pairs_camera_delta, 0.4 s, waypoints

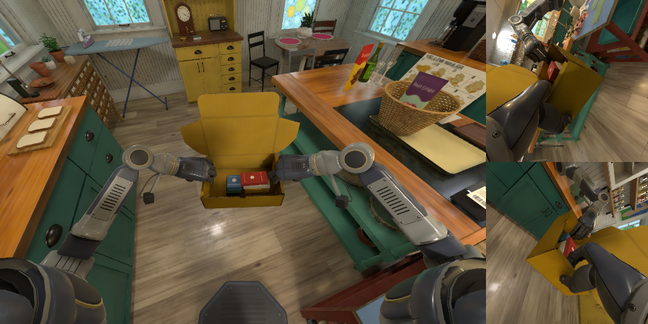R 119 56 577, -18 28 94, -98 -5 -17, 4, tips 15 37 124, 24 55 125, 8 56 125, -10 43 56, -22 42 51. L -125 64 622, 22 29 93, -97 0 23, 3, tips 10 -36 122, 20 -55 125, 1 -53 127, -13 -52 124, -27 -56 109. Base. Head 0 49. Camera 677, 0 -65 -76

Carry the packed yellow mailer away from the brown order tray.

R: position x=+0 y=+0 z=-1 rotation rx=+0.0 ry=-0.2 rz=+0.0 grip=-4 thumb thumb_x=+3 thumb_y=+27 thumb_z=-12 index index_x=-5 index_y=-20 index_z=-10 middle middle_x=-2 middle_y=-11 middle_z=-6 ring ring_x=+0 ring_y=-1 ring_z=+0 little little_x=+1 little_y=+0 little_z=+0 | L: position x=+0 y=+0 z=+0 grip=-3 thumb thumb_x=+2 thumb_y=-29 thumb_z=-14 index index_x=+0 index_y=+14 index_z=-6 middle middle_x=+4 middle_y=+14 middle_z=-8 ring ring_x=+1 ring_y=+6 ring_z=-3 little little_x=+0 little_y=+0 little_z=+0 | base forward=+101 left=+4 turn_left=-9.5 | head pan=-0.1 tilt=+0.0
